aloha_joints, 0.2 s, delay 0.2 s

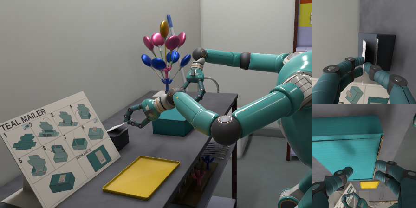R joints 98 63 -51 94 107 -73 -125, 561 -78 124, 4 58 -81, -100 6 -1, 40, tips 0 -29 145, 12 28 146, -12 28 147. L joints 73 70 -35 104 31 -59 56, 717 295 125, 88 0 -47, -47 0 -88, 0, tips 0 6 145, 12 -6 146, -12 -7 146. Torso joints 365. Base. Camera 78 1544 593, 37 -89 -28, -93 -37 -6
[1.268, 1.221, -0.614, 1.819, 0.545, -1.022, 0.975, 0.00, 0.000, 0.006, 0.145, 0.012, -0.006, 0.146, -0.012, -0.007, 0.146, 1.705, 1.098, -0.887, 1.647, 1.868, -1.282, -2.182, 0.32, 0.000, -0.029, 0.145, 0.012, 0.028, 0.146, -0.012, 0.028, 0.147, 0.365, 0.000, 0.000, 0.000]

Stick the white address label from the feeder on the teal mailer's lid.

[1.277, 1.329, -0.556, 2.086, 0.612, -1.215, 1.078, 0.00, 0.000, -0.002, 0.141, 0.012, 0.002, 0.143, -0.012, -0.001, 0.143, 1.802, 1.039, -0.936, 1.494, 1.802, -1.391, -2.234, 0.24, 0.000, -0.024, 0.145, 0.012, 0.024, 0.146, -0.012, 0.022, 0.147, 0.365, 0.000, 0.000, 0.000]
